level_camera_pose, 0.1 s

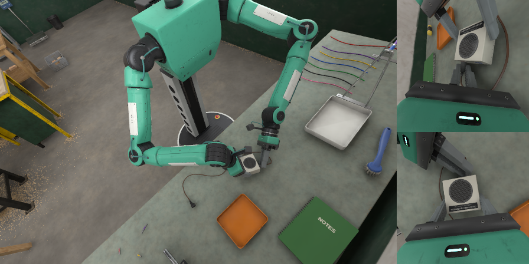R 41 757 322, 47 88 12, 25 0 -97, 75. L 118 761 325, -31 54 -78, -17 78 61, 12. Camera 1646, -17 81 56, 98 21 0
R510689331547588512525500403075 L530690331469554422483578561012

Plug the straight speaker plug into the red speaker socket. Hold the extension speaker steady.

R511689331547587513526500403065 L527690331467554422483578561000
